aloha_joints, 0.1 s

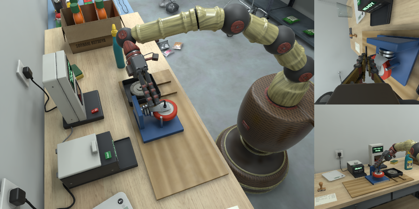R joints 18 45 9 50 55 103 -24, 747 -5 138, -8 87 -49, 4 -49 -87, 5. Torso joints 48. Camera 890 508 754, -19 -61 -77, -94 33 -3
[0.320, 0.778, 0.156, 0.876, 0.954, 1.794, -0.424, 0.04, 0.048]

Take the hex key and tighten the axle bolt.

[0.323, 0.756, 0.167, 0.901, 0.953, 1.766, -0.422, 0.00, 0.048]
